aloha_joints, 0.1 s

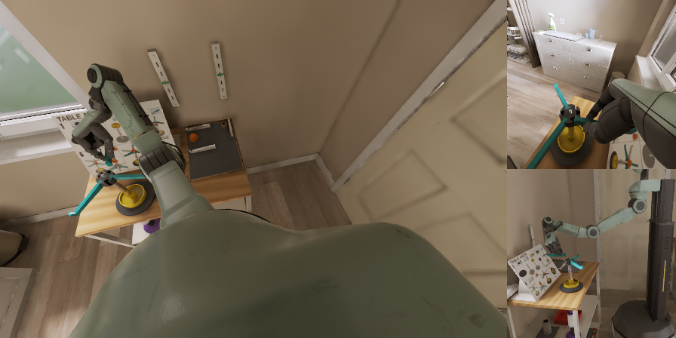R joints -9 59 54 47 -113 -39, 679 251 246, -44 8 -89, 23 97 -3, 0, tips 19 43 148, 22 67 150, 8 54 76, -14 51 68. Torso joints 548. Base. Camera 89 -33 772, 45 -25 -86, -49 -87 0
[-0.157, 1.035, 0.934, 0.820, -1.970, -0.687, 0.00, 0.019, 0.043, 0.148, 0.022, 0.067, 0.150, 0.008, 0.054, 0.076, -0.014, 0.051, 0.068, 0.548, 0.000, 0.000, 0.000]

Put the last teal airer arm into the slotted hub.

[-0.219, 1.133, 0.758, 0.801, -1.966, -0.819, 0.00, 0.026, 0.081, 0.130, 0.030, 0.029, 0.129, 0.008, 0.054, 0.076, -0.014, 0.051, 0.068, 0.548, 0.000, 0.000, 0.000]
